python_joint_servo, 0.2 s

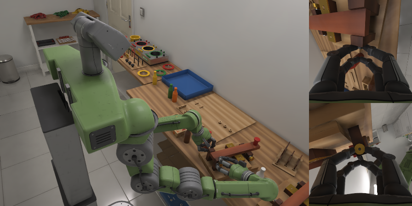R joints 32 11 50 32 131 -154 -104, 533 -236 108, 10 91 -40, -93 22 29, 20, tips 17 -19 146, 18 16 146, -18 6 143, -18 -6 143. L joints -39 -7 70 47 18 -99 54, 551 -117 93, 50 -13 -86, -83 20 -51, 8, tips 18 12 145, 18 -12 145, -18 -6 145, -18 4 145. Torso joints 707. Base. Camera -140 -634 961, 44 67 -59, 85 -52 4
right.servo_j([0.558, 0.197, 0.866, 0.563, 2.283, -2.687, -1.816])
right.gripper.move(0.020)
right.move_thumb(0.017, -0.019, 0.146)
right.move_index(0.018, 0.016, 0.146)
right.move_middle(-0.018, 0.006, 0.143)
right.move_ring(-0.018, -0.006, 0.143)
left.servo_j([-0.684, -0.114, 1.224, 0.828, 0.315, -1.734, 0.950])
left.gripper.move(0.008)
left.move_thumb(0.018, 0.012, 0.145)
left.move_index(0.018, -0.012, 0.145)
left.move_middle(-0.018, -0.006, 0.145)
left.move_ring(-0.018, 0.004, 0.145)
torso.move(0.707)
base.move(0.000, 0.000, 0.000)

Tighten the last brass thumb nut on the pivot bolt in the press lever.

right.servo_j([0.537, 0.378, 0.827, 0.277, 2.335, -2.791, -1.588])
right.gripper.move(0.005)
right.move_thumb(0.018, -0.017, 0.145)
right.move_index(0.018, 0.011, 0.145)
right.move_middle(-0.018, 0.004, 0.142)
right.move_ring(-0.018, -0.004, 0.142)
left.servo_j([-0.685, -0.117, 1.226, 0.830, 0.315, -1.736, 0.950])
left.gripper.move(0.000)
left.move_thumb(0.018, -0.003, 0.138)
left.move_index(0.018, 0.010, 0.135)
left.move_middle(-0.018, 0.016, 0.133)
left.move_ring(-0.018, -0.017, 0.133)
